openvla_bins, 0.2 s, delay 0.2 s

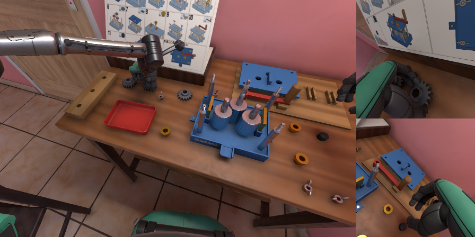R 386 -36 353, 1 58 82, 7 -81 58, 18, tips 15 30 124, 24 64 125, 6 63 125, -10 40 66, -21 39 60. L -113 -139 625, 1 57 82, 59 66 -47, 44, tips 15 -15 125, 24 -74 126, 7 -74 126, -10 -40 61, -21 -40 55. Base. Head 6 46. Camera 1265, -2 -58 -81

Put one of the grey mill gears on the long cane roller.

128 128 128 128 128 128 48 128 128 128 128 128 128 128 128 128 128 128 128 128 128 128 142 119 100 129 140 145 78 128 128 128 128 128 128 128 128 128 128 127 127 128 127 127 128 128 128 128 128
